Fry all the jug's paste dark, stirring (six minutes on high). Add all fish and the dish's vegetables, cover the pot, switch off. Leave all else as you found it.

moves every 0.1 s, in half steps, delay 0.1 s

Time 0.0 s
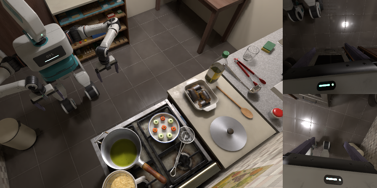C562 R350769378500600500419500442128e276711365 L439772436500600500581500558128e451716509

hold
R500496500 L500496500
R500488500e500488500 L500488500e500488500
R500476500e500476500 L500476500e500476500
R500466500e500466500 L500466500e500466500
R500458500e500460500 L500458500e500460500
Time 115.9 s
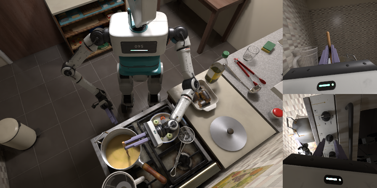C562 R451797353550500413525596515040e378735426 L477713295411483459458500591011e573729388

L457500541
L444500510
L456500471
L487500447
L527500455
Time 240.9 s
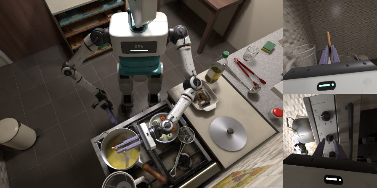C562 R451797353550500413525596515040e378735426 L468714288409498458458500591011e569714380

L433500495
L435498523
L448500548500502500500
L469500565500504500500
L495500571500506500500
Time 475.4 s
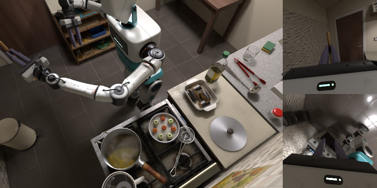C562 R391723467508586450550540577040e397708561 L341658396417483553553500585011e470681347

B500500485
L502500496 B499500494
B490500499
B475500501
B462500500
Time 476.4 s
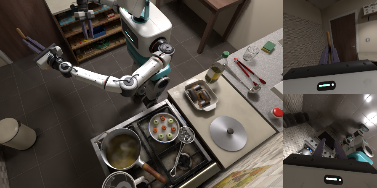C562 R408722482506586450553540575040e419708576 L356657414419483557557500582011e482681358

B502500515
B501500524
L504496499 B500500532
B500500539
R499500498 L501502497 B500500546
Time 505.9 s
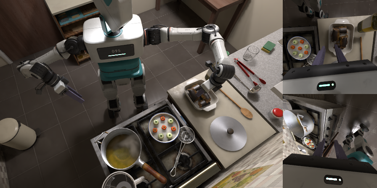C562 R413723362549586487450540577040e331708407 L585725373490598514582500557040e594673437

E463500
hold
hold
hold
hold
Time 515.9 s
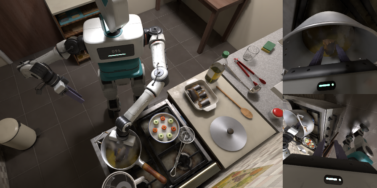C562 R413723362549586487450540577040e331708407 L469762292488591461595500470053e523688376

hold
hold
hold
hold
hold
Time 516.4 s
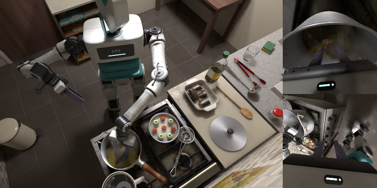C562 R413723362549586487450540577040e331708407 L469762292488591461595500470053e523688376

hold
hold
hold
hold
hold
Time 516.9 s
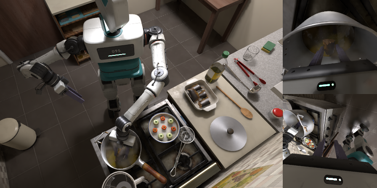C562 R413723362549586487450540577040e331708407 L469762292488591461595500470053e523688376

hold
hold
hold
hold
hold
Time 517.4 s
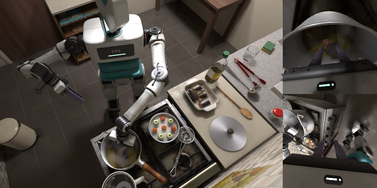C562 R413723362549586487450540577040e331708407 L469762292488591461595500470053e523688376

hold
hold
hold
L500500500500500500514
hold
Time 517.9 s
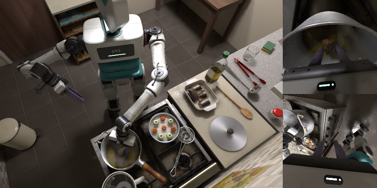C562 R413723362549586487450540577040e331708407 L469762292488591461595500470053e523688376

hold
hold
L500492500
L501466503
L501438506
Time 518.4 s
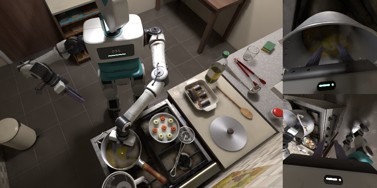C562 R413723362549586487450540577040e331708407 L468761292488591461595500470067e523688376

L502412508
L505398510
L508398513502500501500
L521414519
L549448534504502501500
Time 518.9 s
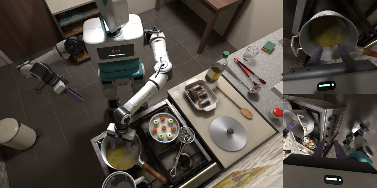C562 R413723362549586487450540577040e331708407 L470738294488591461595500470067e527675378

L577480550506502502527e594470528
L590496556508500503500
L593502558506500502500
L593506558507500500500
L594506557507498500500
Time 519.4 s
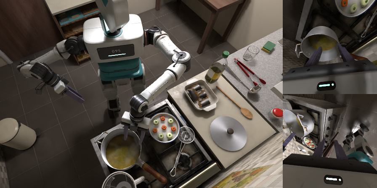C562 R413723362549586487450540577040e331708407 L489731307486593465595502469081e550668386

L594508557507498500500
L596510558507498500500
L596510558507496500500
L594510557506494499500e566508564
L595510555506494499500e559506567
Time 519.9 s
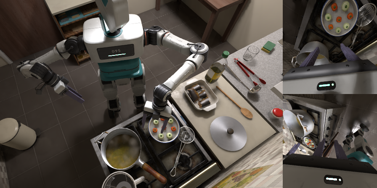C562 R413723362549586487450540577040e330708407 L513732321486594469596504471094e573670401

L594512554506492499500
L594514557506490499500
L594514557504490498500
L594516557505488496500
L593516556505488496500
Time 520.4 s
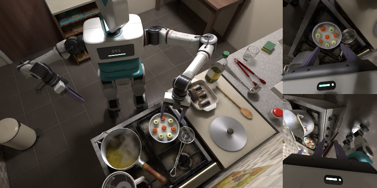C562 R413723362549586487450540577040e330708407 L541736339490595472598505480094e589675421

L593518556504486498500
L592520557504484498500
L593520558505482496500
L591520559505482496500
L591522559506480499500
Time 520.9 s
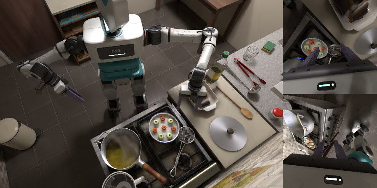C562 R413723362549586487450540577040e330708407 L567741354496596474600503494094e596683442

L591524559506478499500
L591524562504476498500
L585524560504476498500
L574520555504478498500
L560518544504480498500
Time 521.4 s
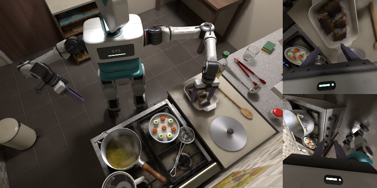C562 R413723362549586487450540577040e330708407 L592747371502597477599502515094e597690461

L543514530504484498500
L527508520503490499500
Le497508505
L503500502
hold
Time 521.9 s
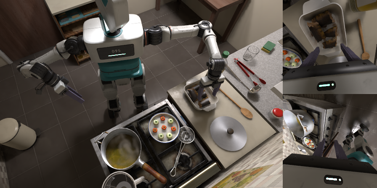C562 R413723362549586487450540577040e331708407 L602750379505598480596501527094e596692467

hold
hold
hold
hold
hold
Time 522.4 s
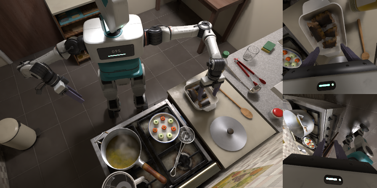C562 R413723362549586487450540577040e331708406 L602750379505598480596500527094e596693467

hold
hold
hold
L499514497
L499530494500502500500
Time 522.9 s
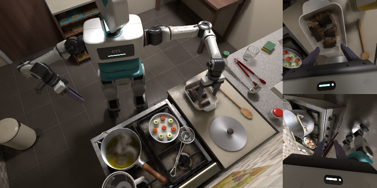C562 R413723362549586487450540577040e331708406 L602750379505598480596500527094e596693467

L501546491
L502554489
L502548489
L502536494
L501526496
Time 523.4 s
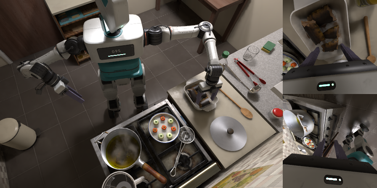C562 R413723362549586487450540577040e331708406 L602762377505598480597500526094e596692465

L501518496
L501510498
hold
L500500500500500500497
hold
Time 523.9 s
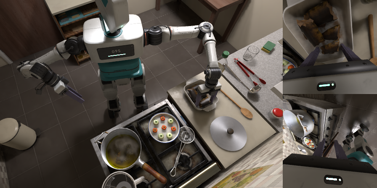C562 R413723362549586487450540577040e331708406 L603766376505598480597500526094e597692464

hold
L500500500500500500497
hold
L500500500500500500497
hold
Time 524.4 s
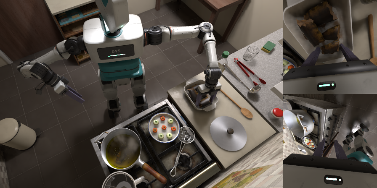C562 R413723362549586487450540577040e331708406 L603766376505598480597500526088e597692464

L500500500500500500497
hold
hold
L500500500500500500497
hold
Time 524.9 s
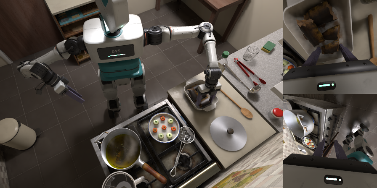C562 R413723362549586487450540577040e331708406 L603766376505598480597500526083e597692464

hold
hold
L500500500500500500497
L500500500500500500496
L500500500500500500508
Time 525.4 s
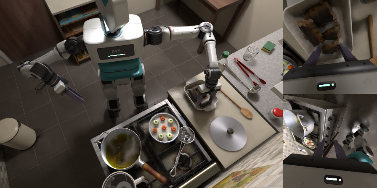C562 R413723362549586487450540577040e331708406 L603766376505598480597500526080e597692464

hold
L498500499500500500508
hold
L500500500
hold
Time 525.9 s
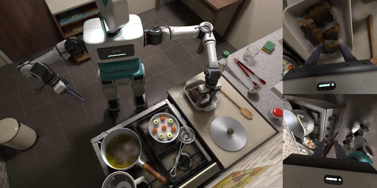C562 R413723362549586487450540577040e331708406 L602766376505598480597500526079e597692464

hold
hold
hold
hold
hold
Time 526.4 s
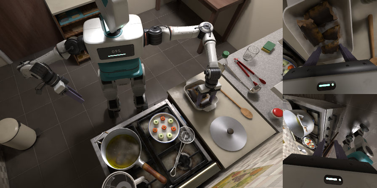C562 R413723362549586487450540577040e331708406 L603766376505598480597500526079e597692464

hold
hold
hold
hold
hold
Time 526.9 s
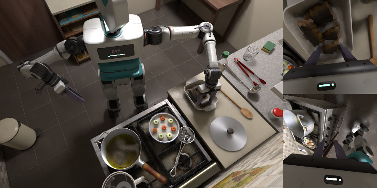C562 R413723362549586487450540577040e331708406 L603766376505598480597500526079e597692464

hold
hold
hold
hold
hold
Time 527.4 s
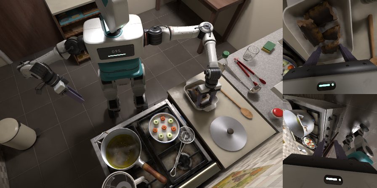C562 R413723362549586487450540577040e331708406 L603766376505598480597500526079e597692464

hold
hold
hold
hold
hold
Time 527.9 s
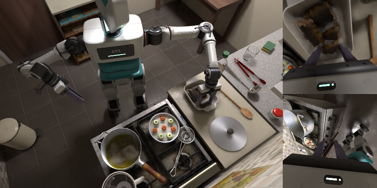C562 R413723362549586487450540577040e331708406 L603766376505598480597500526079e597692464

hold
hold
hold
hold
hold
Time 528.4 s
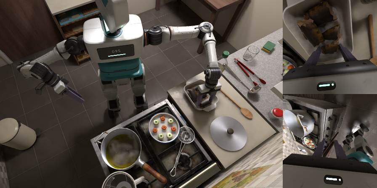C562 R413723362549586487450540577040e331708406 L603766376505598480597500526079e597692464

hold
hold
hold
hold
hold
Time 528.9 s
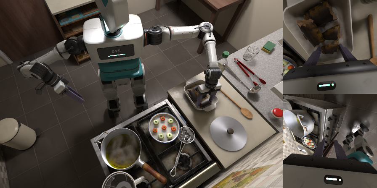C562 R413723362549586487450540577040e331708406 L603766376505598480597500526079e597692464

hold
hold
hold
hold
hold
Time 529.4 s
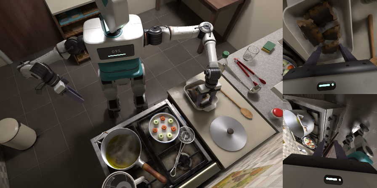C562 R413723362549586487450540577040e331708406 L603766376505598480597500526079e597692464

L500498500
L499490502
L497478505
L497454505
L496432499
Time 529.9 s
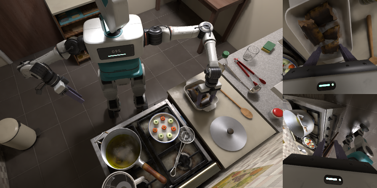C562 R413723362549586487450540577040e331708406 L602764376505598480597500526079e596692465

L487426491500502500500
L471436481501504503500
L447456463502506504500
L425474447502508504500
L412482441501512506500
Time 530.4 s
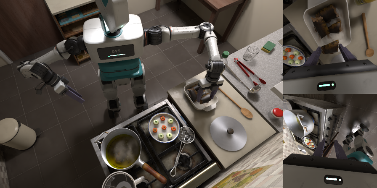C562 R413723363549586487450540577040e331708406 L596747372503598480597501523079e597690460

L411480442501514506500
L412478445501514506500e492472428
L411478447501514503500
L411476447499516502500
L408478450499516502500
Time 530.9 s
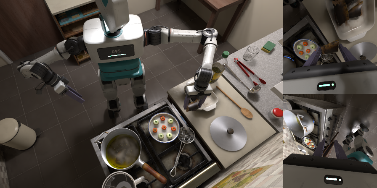C562 R413723362549586487450540577040e331708406 L574742358498598482599505513079e596683440

L408478450499516502500
L407478452499518502500
L407478452499518502500
L406478453497518501500e459474431
L406480453497516498500e454474432
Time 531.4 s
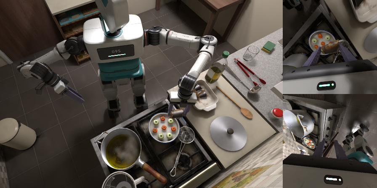C562 R413723362549586487450540577040e331708406 L546736343494598483600505495079e588678419

L408480454497516498500e448478433
L407484456498516499500e444484435
L404486457497514501500e437484435
L404488457497512501500e434486440
L405490455497512498500
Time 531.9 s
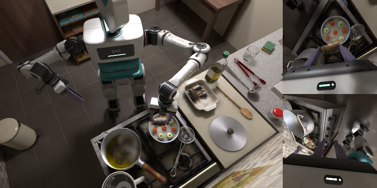C562 R413723362549586487450540577040e331708406 L520731330493598482598504480079e573672400

L405494455497512498500
L404496457497508498500
L404500457497506498500
L405504455
L406508453497502501500
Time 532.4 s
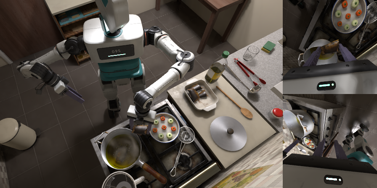C562 R413723362549586487450540577040e331708406 L493730318493598482596501471079e550670385

L411516457497502501500
L436540466
L465564477
L488582482498500499500
L497590486
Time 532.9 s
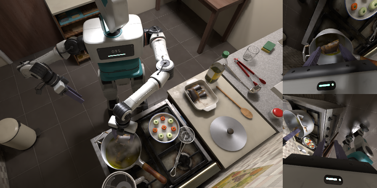C562 R413723362549586487450540577040e331708406 L474738308493598481595501470079e528676378

L497586491
L497576493
L501556496
L501536498
L502516501
